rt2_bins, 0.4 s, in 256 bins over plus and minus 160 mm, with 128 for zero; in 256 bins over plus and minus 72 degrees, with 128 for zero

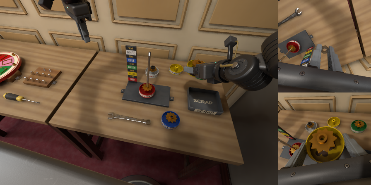R 583 -101 228, 73 37 -57, 45 -89 0, 83. L 538 344 317, 0 0 -100, 59 80 0, 16. Base. Head 15 50. Camera 125 20 566, 62 17 -77, 26 -97 0

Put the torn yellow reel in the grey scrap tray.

0 131 85 80 128 128 117 69 128 128 128 128 128 128 255 128 128 128 128 128
